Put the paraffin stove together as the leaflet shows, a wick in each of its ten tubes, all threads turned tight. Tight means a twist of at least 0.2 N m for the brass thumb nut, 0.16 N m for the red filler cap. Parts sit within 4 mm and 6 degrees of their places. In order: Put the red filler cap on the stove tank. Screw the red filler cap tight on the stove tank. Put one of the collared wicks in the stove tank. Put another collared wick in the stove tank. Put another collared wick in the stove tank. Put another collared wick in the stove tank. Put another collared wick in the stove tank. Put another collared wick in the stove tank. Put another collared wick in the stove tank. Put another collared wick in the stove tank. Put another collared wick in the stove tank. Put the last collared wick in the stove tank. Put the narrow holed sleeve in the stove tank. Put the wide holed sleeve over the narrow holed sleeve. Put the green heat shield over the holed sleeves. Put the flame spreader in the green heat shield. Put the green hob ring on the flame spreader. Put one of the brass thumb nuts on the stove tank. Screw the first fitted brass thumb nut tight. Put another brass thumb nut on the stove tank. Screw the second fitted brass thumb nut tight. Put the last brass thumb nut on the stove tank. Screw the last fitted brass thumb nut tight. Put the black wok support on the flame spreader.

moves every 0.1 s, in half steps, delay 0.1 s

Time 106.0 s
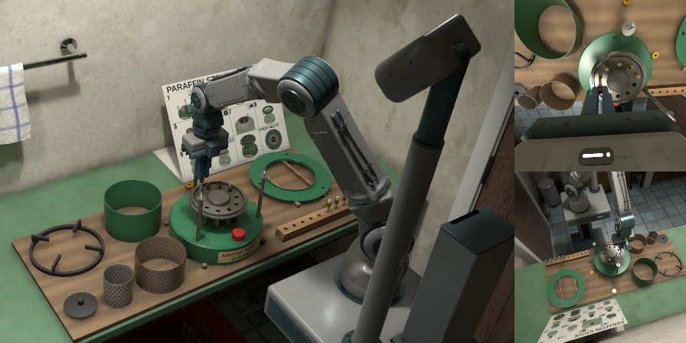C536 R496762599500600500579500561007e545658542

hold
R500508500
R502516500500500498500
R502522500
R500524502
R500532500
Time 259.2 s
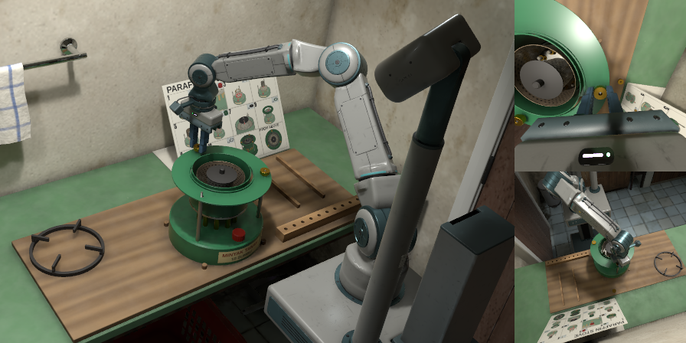C536 R491758626499600499430500571024e572674599

R504500501500618498500
R506500501500616498500
R506500501500616498500
R506500499500616498500e484488476
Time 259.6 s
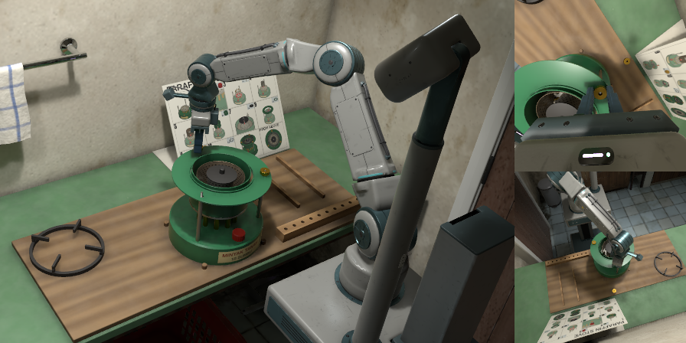C536 R491758626499600499506501600024e568670594

R506500499500616498500
R506500499498616498500
R506500499498616498500
R506500499500616498500
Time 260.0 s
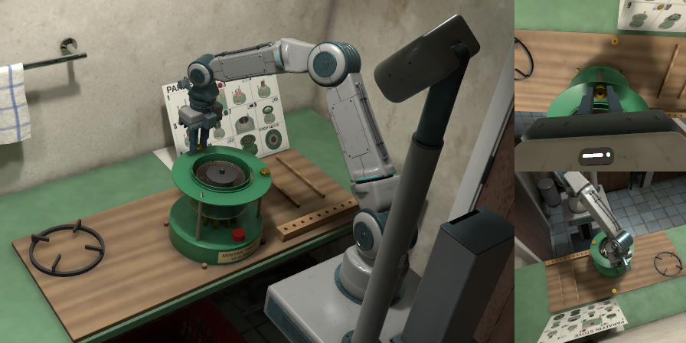C536 R491758627499600499578501562024e564667588

R506500499500616498500
R506498499500616498500
R504498499500616498500e483494480
R504498499500616498500
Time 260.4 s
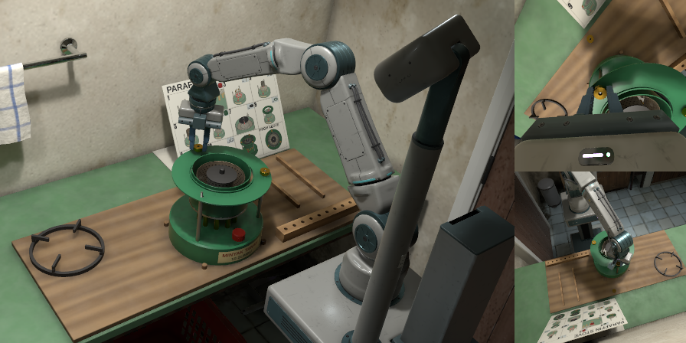C536 R491759627499600500599501483024e560665582

R504498499498616500500
R504498499500616500500
R504498499500616498500
R504498499500616498500
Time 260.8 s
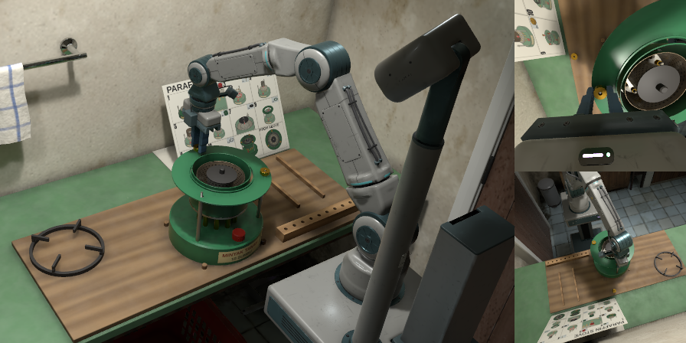C536 R492759626499600500554500416024e556664578

R504498499500616500500
R502498502500602500500
R502498502500560498500
R502498502500522498500
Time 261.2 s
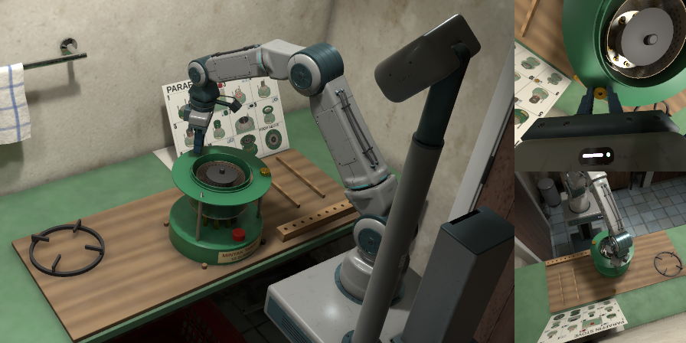C536 R492759626499600499481499402024e552664573

hold
hold
R502498502502498500509
hold
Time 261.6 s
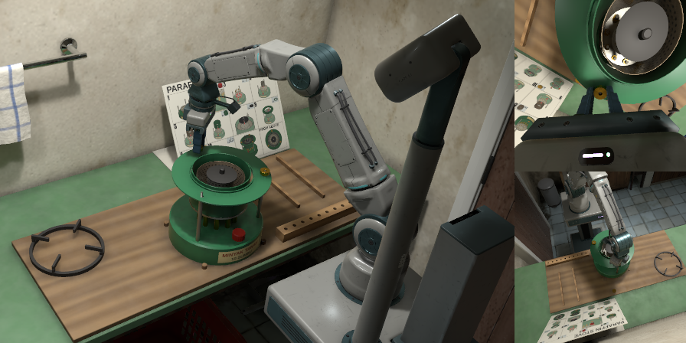C536 R492759626500600499477499403023e551664573

hold
hold
R500502500500486500500
R500500500500444500500e515500518
